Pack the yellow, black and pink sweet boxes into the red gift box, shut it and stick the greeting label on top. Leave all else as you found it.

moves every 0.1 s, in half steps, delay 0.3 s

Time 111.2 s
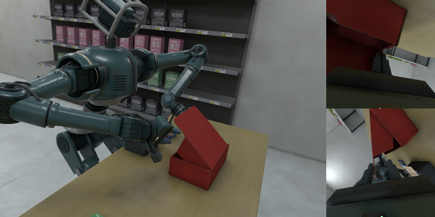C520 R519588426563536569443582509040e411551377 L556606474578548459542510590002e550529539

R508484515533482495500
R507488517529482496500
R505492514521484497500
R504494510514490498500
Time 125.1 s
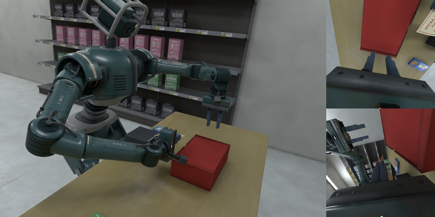C520 R528600448548510587495599491000e432573380 L561594465500600500412500548030e553550540

R568486447
R552500462
R534512475
R515512487
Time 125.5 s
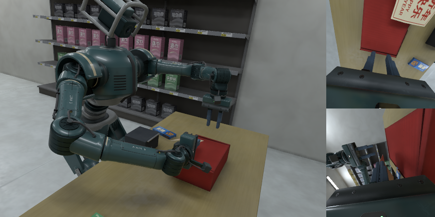C520 R544596435548510587495599491000e445572383 L561594465500600500412500548030e553550540

hold
hold
hold
R503516497
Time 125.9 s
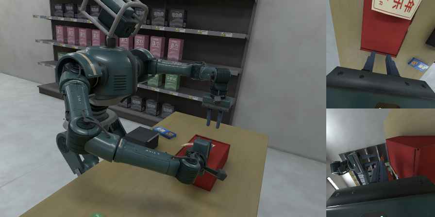C520 R552598429548510587495599491000e453573386 L561594465500600500412500548030e553550540

R506532492 L497500497500500500482
R506540492 L484506482
R505538493 L467512466
R503534497 L448518447
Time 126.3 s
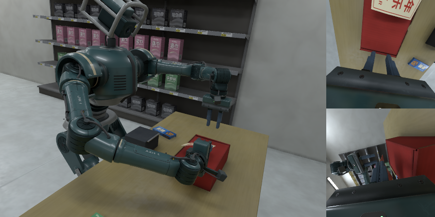C520 R553599429549510587495599491000e453574386 L561594465500600500412500548030e553550540

R503526497 L434522435
R500514500 L429524429
L430524431500502500500
R499500499 L442534444
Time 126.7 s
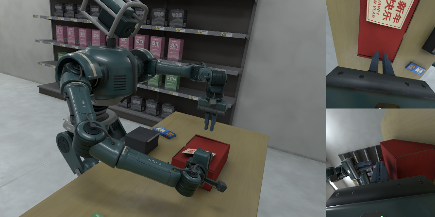C520 R554607427549510587495599491000e456578389 L554596458500600500413500548012e552551533

L461544462
L481546482
L495544494
L500538500
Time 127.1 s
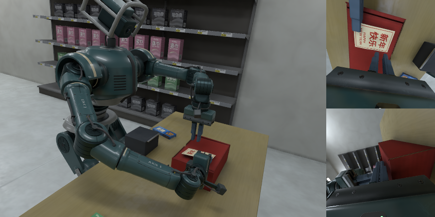C520 R554609427549510587495599491000e457579390 L540603444500600501413500549012e546554519

R500500500500502500514 L500528500
R500496500 L501514501
R501494501500500500500
hold
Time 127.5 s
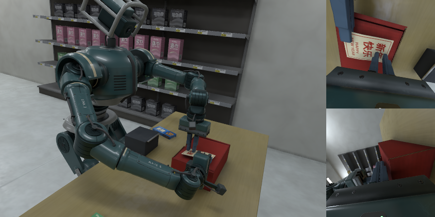C520 R554609427549510587495599491000e456579390 L537612442500600500413500549012e544559517

R500500497
R491500481
R482500465500500500540
R476492455500500500540
